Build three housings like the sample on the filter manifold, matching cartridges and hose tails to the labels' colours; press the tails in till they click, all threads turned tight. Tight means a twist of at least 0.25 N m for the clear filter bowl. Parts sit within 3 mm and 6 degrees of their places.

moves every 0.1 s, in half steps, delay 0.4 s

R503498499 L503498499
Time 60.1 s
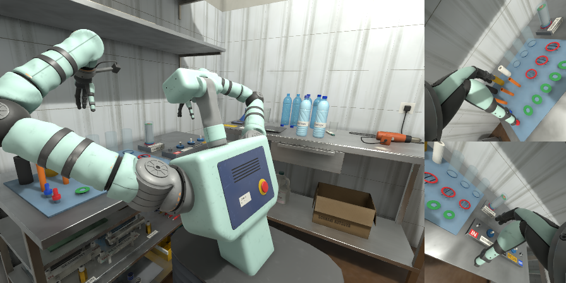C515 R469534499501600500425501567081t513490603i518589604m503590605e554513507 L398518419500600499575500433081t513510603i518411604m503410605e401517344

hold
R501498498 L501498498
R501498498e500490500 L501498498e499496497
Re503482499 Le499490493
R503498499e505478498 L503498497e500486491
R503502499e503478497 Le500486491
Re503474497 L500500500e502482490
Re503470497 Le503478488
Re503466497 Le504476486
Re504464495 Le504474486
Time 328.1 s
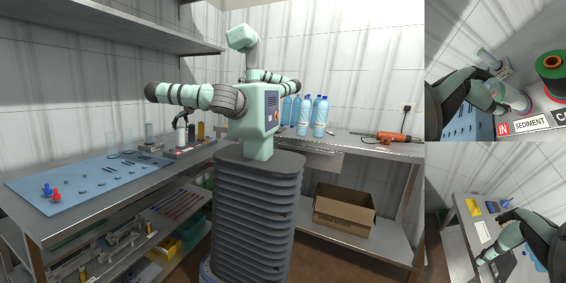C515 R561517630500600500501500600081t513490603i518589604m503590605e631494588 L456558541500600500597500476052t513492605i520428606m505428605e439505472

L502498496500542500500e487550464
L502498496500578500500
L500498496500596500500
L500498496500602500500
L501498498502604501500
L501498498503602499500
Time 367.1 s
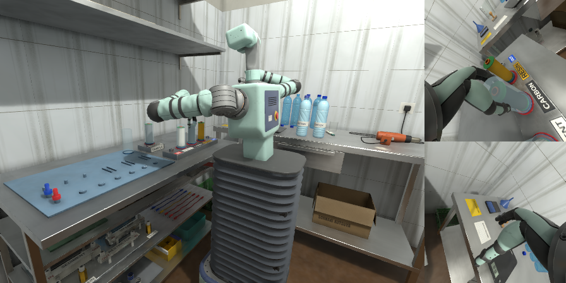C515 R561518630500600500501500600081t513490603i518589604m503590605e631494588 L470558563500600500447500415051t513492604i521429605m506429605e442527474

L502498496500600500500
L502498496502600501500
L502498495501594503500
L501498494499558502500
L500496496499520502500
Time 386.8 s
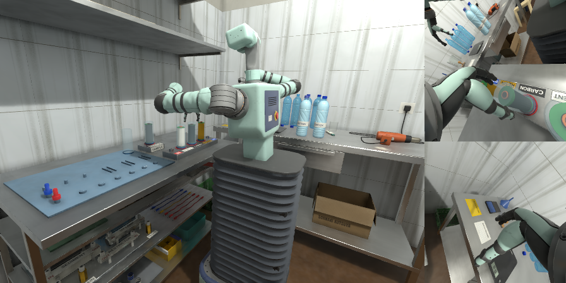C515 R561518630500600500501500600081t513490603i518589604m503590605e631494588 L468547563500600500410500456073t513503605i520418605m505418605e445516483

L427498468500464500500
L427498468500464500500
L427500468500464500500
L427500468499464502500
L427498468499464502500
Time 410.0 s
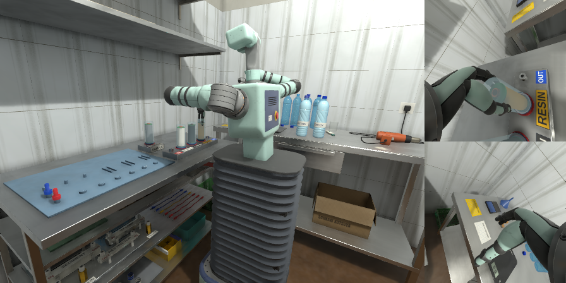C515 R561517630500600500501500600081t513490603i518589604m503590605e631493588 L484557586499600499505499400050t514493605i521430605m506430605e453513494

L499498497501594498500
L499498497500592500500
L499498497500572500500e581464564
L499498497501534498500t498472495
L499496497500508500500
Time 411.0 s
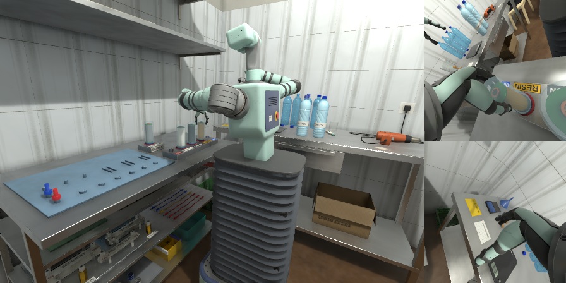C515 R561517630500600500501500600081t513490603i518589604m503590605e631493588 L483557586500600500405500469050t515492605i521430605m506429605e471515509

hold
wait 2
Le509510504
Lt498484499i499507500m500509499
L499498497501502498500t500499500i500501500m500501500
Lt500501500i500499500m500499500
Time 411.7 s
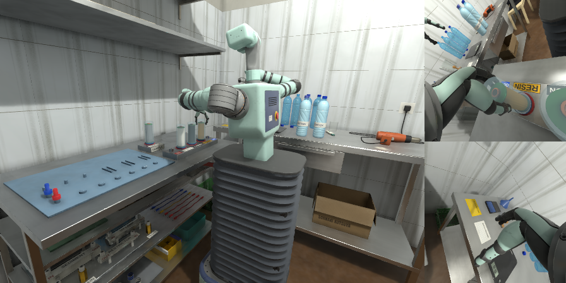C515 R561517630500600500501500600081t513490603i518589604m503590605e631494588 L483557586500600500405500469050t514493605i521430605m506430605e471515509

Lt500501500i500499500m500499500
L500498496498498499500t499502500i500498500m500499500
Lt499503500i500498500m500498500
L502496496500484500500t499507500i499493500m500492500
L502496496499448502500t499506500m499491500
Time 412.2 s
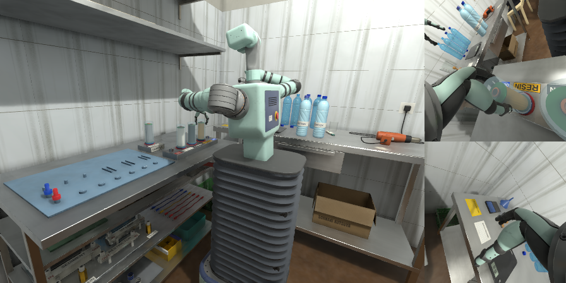C515 R561518630500600500501500600081t513490603i518589604m503590605e631493588 L483557586500600501405500470055t515494605i521428605m506427605e472517510

L500496496500420500500t499503500i499496500m499496500
L501496494503408499500t499500500i499500500m499501500e434520441
L502498495503404499500m500502500
L503496497501404498500
L503496497501404498500
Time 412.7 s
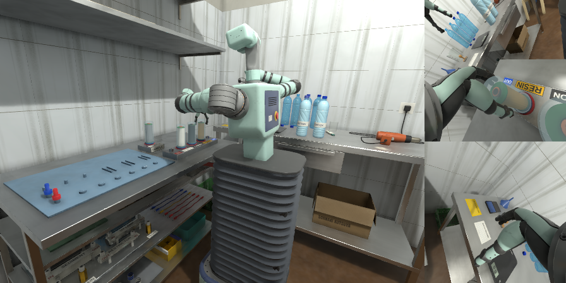C515 R561518630500600500501500600081t513490603i518589604m503590605e631494588 L483557586499600499421499439069t514501605i521421605m505419605e461521501

L503496499501404498500
L501496498501404498500
L499496497500404500500
L501496498500402500500
L501496498500402500500
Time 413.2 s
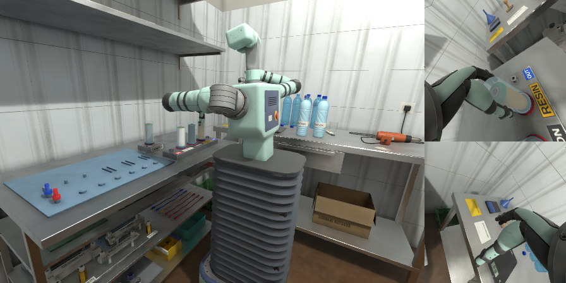C515 R561517630500600500501500600081t513490603i518589604m503590605e631494588 L483557586500600500500500400067t513500605i520421605m505421605e453514494

L501496498500402500500
L502496496500402500500
L502496496499414502500
L502496496497452501500
L502496496498484499500
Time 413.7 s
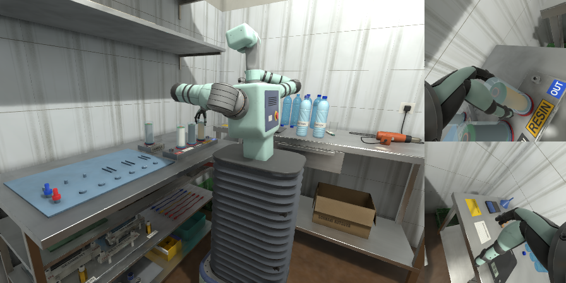C515 R561517630500600500501500600081t513490603i518589604m503590605e631493588 L483558586501600500579500439067t513500605i520421605m505421605e465504506

L501496494500498500500
hold
L502498496
Lt500497500i500503500m500504500
Lt500492500i500509500m500509500
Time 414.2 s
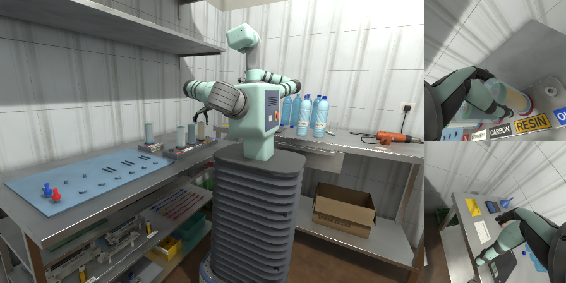C515 R561518630500600500501500600081t513490603i518589604m503590605e631493588 L483557586500600500597500475067t513500605i520421605m505421605e475501512

Lt499489500i500511500m500512500
Lt499490500i500511500m500512500
Lt499500500i500500499m500501500
Lt500489500i499504500m500504499
Lt501477497i499509499m500509497
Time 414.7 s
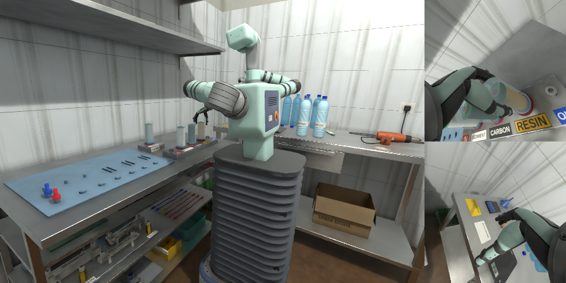C515 R561518630500600500501500600081t513490603i518589604m503590605e631493588 L483557586500600500597500474054t513495605i520428606m505428605e475501512

Lt502472495i499513499m500513497
Lt502473496
L501496498500506500500t502472495i499516498m500515497
L501496498500522500500e488488493
L501496498500554500500
L501496498501582498500
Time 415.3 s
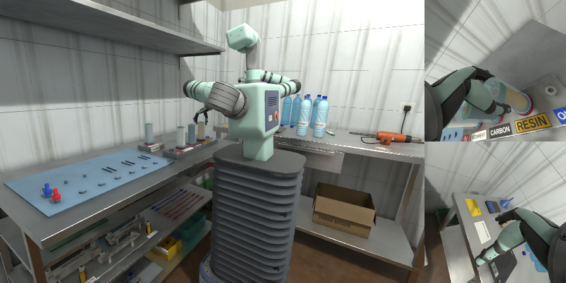C515 R561517630500600500501500600081t513490603i518589604m503590605e631493588 L483557585500600500597500474051t513492605i520429605m505429605e475501512

L499496497501592498500e430526452
L500496496502594501500
L502496496502594501500
L501496498500594500500
L499496497500596500500
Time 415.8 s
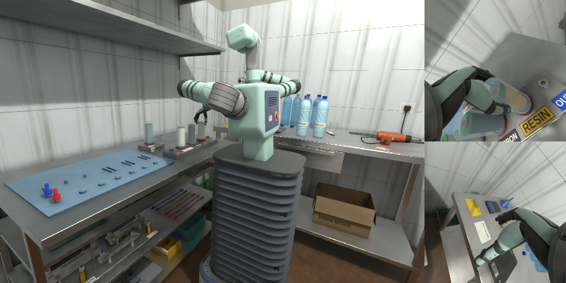C515 R561517630500600500501500600081t513490603i518589604m503590605e631494588 L483558586500600499575499433051t512493605i520430605m506429605e462503503

L499496497500596500500
L499498497501594498500
L499498497501594498500
L499498497500594500500
L500498496500594500500
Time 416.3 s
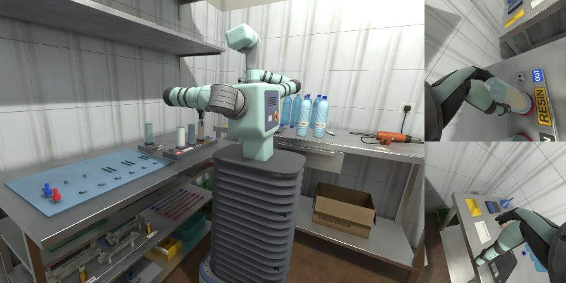C515 R561517630500600500501500600081t513490603i518589604m503590605e631494588 L483558586499600499494499400051t514493605i520430605m506430605e453514494

L500498496500594500500
L502498496500584500500
L502498496500550500500e564468548
hold
hold
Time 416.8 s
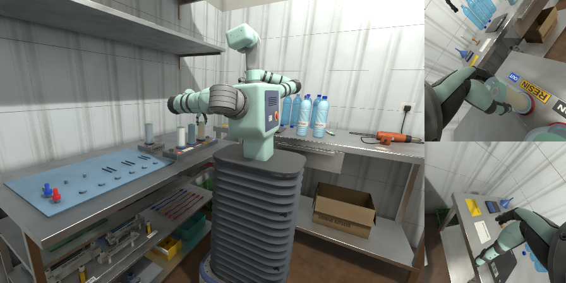C515 R561517630500600500502500600081t513490603i518589604m503590605e631494588 L483558586500600500419500441051t515493605i521429605m506430605e463520504

Lt498472495
hold
hold
Le511508505
Lt498481497i499510499m500509498
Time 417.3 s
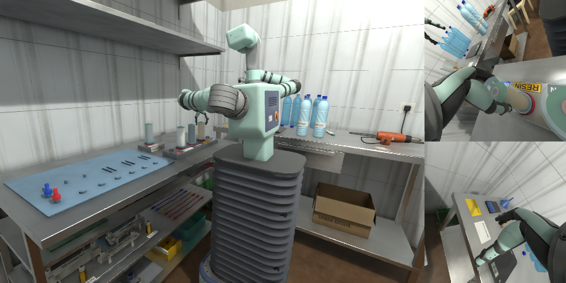C515 R561517630500600500501500600081t513490603i518589604m503590605e631494588 L483558586500600501405500469051t515493605i521429605m506430605e471516509

L501498494498502499500t499496500i500502500m500502500
Lt500501500i500499500m500499500
Lt500501500i500499500m500499500
Lt500502500i500498500m500499500
Lt500502500i500498500m500498500
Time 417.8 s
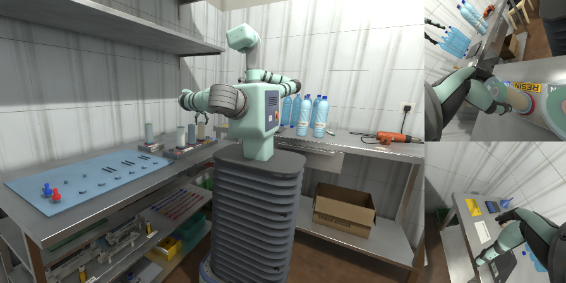C515 R561517630500600500501500600081t513490603i518589604m503590605e631493588 L483558586500600501405500469052t515493605i521429605m506429605e471517510

L500496496500490500500t499506500i500494500m500493500
L499496497499456502500i499495500m500493500e453530464
L502496496500424500500t498503500m500496500
L501496494503408499500
L501496494501404498500
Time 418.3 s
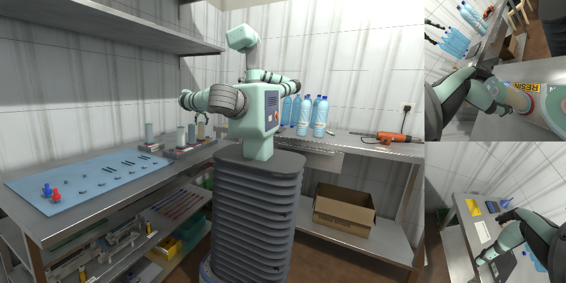C515 R561518630500600500501500600081t513490603i518589604m503590605e631493588 L483558586500600500406500466060t515497605i521425605m506425605e470517509

L503496497501406498500
L505496498500406500500
L503496497500404500500
L501496498501402498500
L501496498501402498500
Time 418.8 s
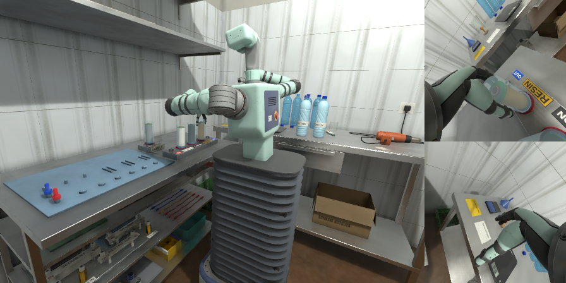C515 R561517630500600500501500600081t513490603i518589604m503590605e631494588 L483558585500600500461499408066t513500605i520421605m506421605e454520495

L501496498500402500500
L501496498500402500500
L501496498500402500500
L502496496499404502500
L502496496499410502500
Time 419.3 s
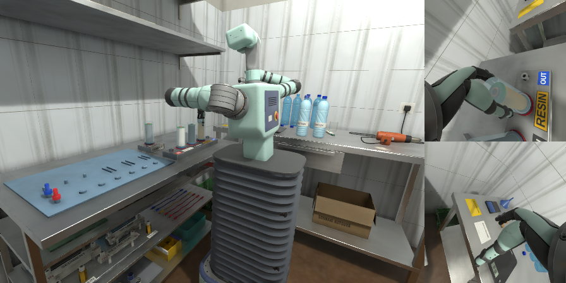C515 R561517630500600500501500600081t513490603i518589604m503590605e631494588 L483558585500600499549499413066t513500605i520421605m506421605e458509500

L502496496500444500500
L502496496500480500500
hold
hold
hold
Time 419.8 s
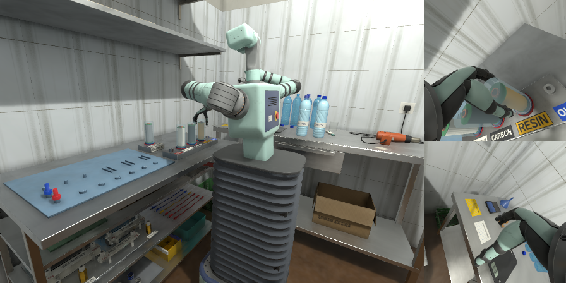C515 R561518630500600500501500600081t513490603i518589604m503590605e631494588 L483558586500600500596500473066t513500605i520421605m506421605e474502511

hold
Lt500496500i500506500m499505500
Lt500490500i500512500m499511500
Lt499489500i500513500m500512500
Lt499490500i500511500m500512500
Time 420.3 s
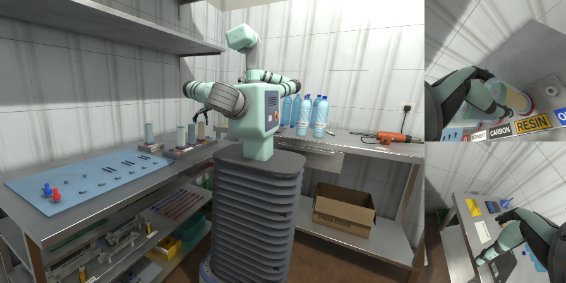C515 R561517630500600500501500600081t513490603i518589604m503590605e631494588 L483558586500600500597500474066t513500605i520421605m506421605e475502512

Lt500497500i500502500m500501499
Lt500485499i499506499m500505498
Lt501474496i499511499m500510497
Lt501472496i499513499m500512498
L502496496500502500500t501471495i499515498m500514497
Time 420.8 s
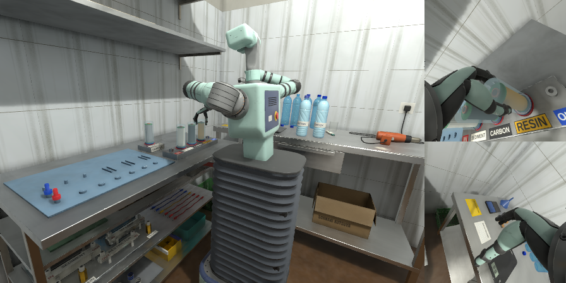C515 R561518630500600500501500600081t513490603i518589604m503590605e631494588 L483558586500600500597500474053t513495605i520430605m505429606e475502512

L502496496500508500500i498516498m500515497e500492500
L500498496500530500500e480486487
L500498496500564500500
L500498496500588500500
L500498496501594498500
L500498496501596498500
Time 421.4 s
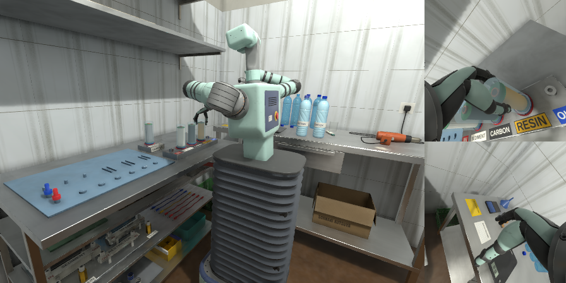C515 R561518630500600500501500600081t513490603i518589604m503590605e631493588 L483558586500600500595500469050t513493605i520430605m506429605e473500510

L500496496500596500500
L500498496502596501500
L499498497503594499500
L497498497501594498500
L497498497500596500500
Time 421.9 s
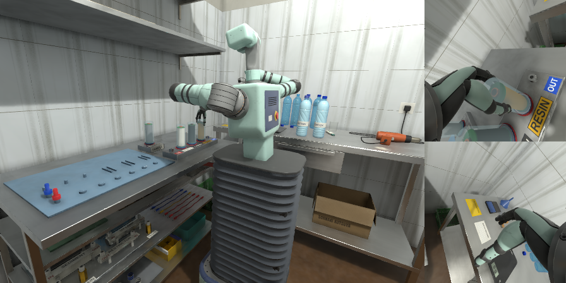C515 R561517630500600500501500600081t513490603i518589604m503590605e631493588 L484558586500600499542499409050t514493605i520430605m506430605e456509498

L497498497500596500500
L497498497501594498500
L497498497501594498500
L497498497500594500500
L499498497500574500500e584464567
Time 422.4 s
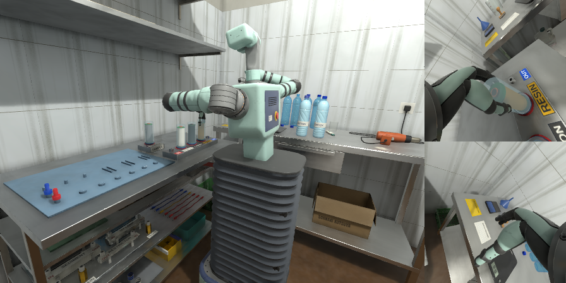C515 R561517630500600500501500600081t513490603i518589604m503590605e631493588 L484558586499600499455499411050t514493605i520430605m506430605e455519496

L499498497500538500500
hold
hold
Lt497472495
hold
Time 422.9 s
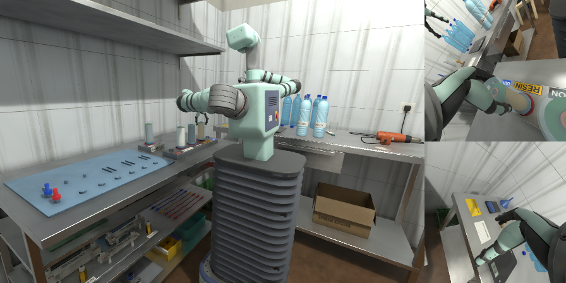C515 R561517630500600500501500600081t513490603i518589604m503590605e631493588 L484558586500600500406500467050t515493605i520430605m506430605e471516509

hold
hold
L499498497
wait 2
Le507510503
Lt497483498i499510499m500509499
L499498497500502500500t500497500i500502500m500502500
Lt500501500i500499500m500499500
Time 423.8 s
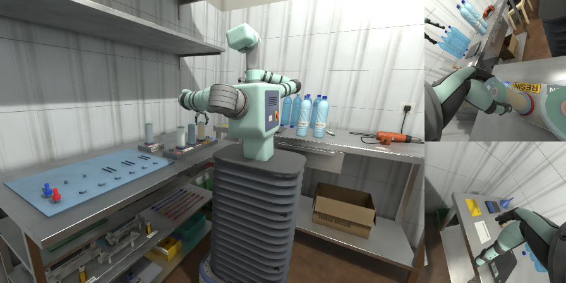C515 R561517630500600500501500600081t513490603i518589604m503590605e631493588 L483558586500600500405500469050t515493605i520430605m506430605e471516510

L500498496500500500500t500501500i500499500m500499500
L500498496t499502500i500498500m500498500
Lt499502500i500498500m500498500
L499496497500486500500t499506500i499493500m500493500
L499496497500452500500t498505500
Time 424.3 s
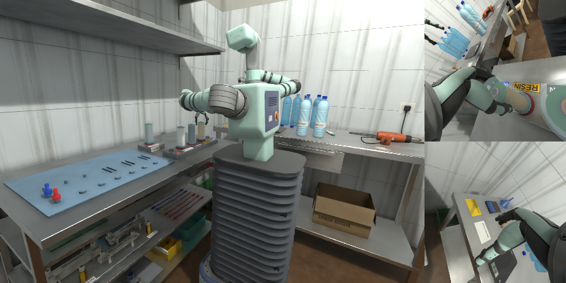C515 R561517630500600500501500600081t513490603i518589604m503590605e631494588 L483558586500600500405500470054t516495605i521428605m506428606e472517510

L501496494500422500500t498503500i499496500m500496500e427540437
L501496492500408500500
L502496495503404499500
L503498497503404499500
L503498499501406498500
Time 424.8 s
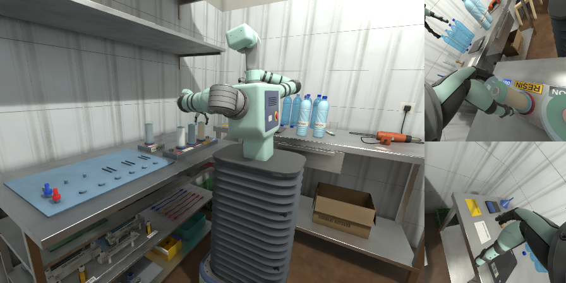C515 R561518630500600500501500600081t513490603i518589604m503590605e631494588 L483558586499600499415499447066t514500605i520421605m506421606e462522502

L503496499501406498500
L503496499501404498500t499500500
L502496496501402498500
L502496496500402500500
L501496498500402500500
